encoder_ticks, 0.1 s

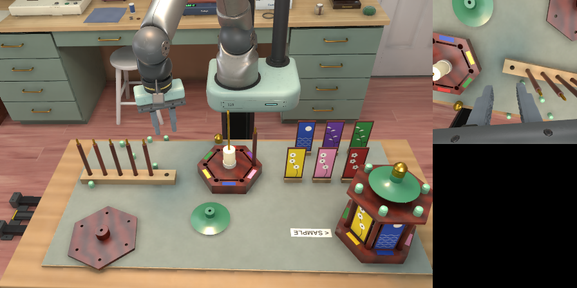R joints 21 17 -1 105 1 59 -39, 478 -177 224, 0 0 -100, 29 -96 0, 30. Torso joints 519. Camera 1188 8 820, -74 -6 -67, -5 100 -4
2289,2236,2035,3240,2055,2714,1600,30,519

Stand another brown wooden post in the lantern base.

2325,2259,2010,3236,2062,2695,1591,30,519
